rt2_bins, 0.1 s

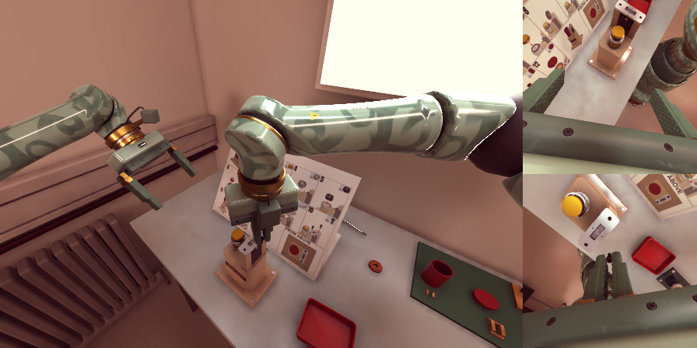R 403 10 229, 0 0 -100, 33 -95 1, 8. L 505 209 260, -19 -62 -76, -96 29 0, 110. Base. Camera 172 3 543, 81 3 -59, 3 -100 0

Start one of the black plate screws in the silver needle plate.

0 128 134 123 128 129 131 255 128 128 128 128 128 128 0 128 128 128
